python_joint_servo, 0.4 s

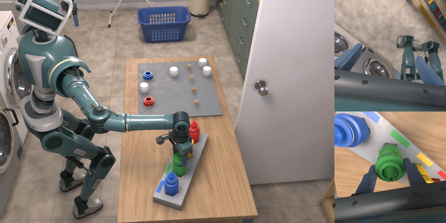R joints 68 95 -68 63 -88 90 152, 285 -716 929, -1 0 -100, 6 100 0, 55. L joints 119 87 -84 125 -67 116 -136, 286 367 1077, 1 0 -100, 0 -100 0, 110. Torso joints 349. Base. Camera -250 -1434 2017, 40 61 -68, 83 -55 0
right.servo_j([1.178, 1.664, -1.195, 1.098, -1.537, 1.578, 2.645])
right.gripper.move(0.055)
left.servo_j([2.074, 1.516, -1.471, 2.187, -1.175, 2.029, -2.374])
left.gripper.move(0.110)
torso.move(0.349)
base.move(0.000, 0.000, 0.000)

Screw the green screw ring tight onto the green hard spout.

right.servo_j([1.156, 1.667, -1.183, 1.102, -1.536, 1.568, 2.461])
right.gripper.move(0.066)
